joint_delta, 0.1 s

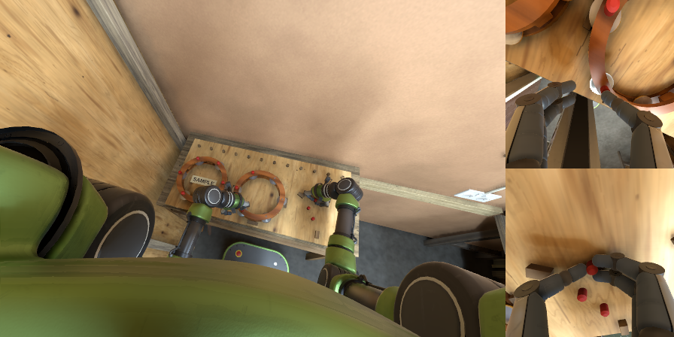R joints 8 -3 86 40 -83 87, 440 -203 16, 0 0 -100, -18 -98 0, 6, tips 0 -12 130, 12 12 131, -12 10 131. L joints -2 -31 119 40 -71 108, 292 141 86, 2 -3 -100, 41 -91 4, 36, tips 0 25 144, 12 -28 146, -12 -28 146. Torso joints 816. Base. Camera 89 14 941, 43 11 -89, 24 -97 0

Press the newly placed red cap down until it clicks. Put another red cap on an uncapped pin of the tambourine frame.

R499495532498479519496t500502499i500499500m500499499 L484503495475501523511t500511505i500500500m500500500 T499 B500500500
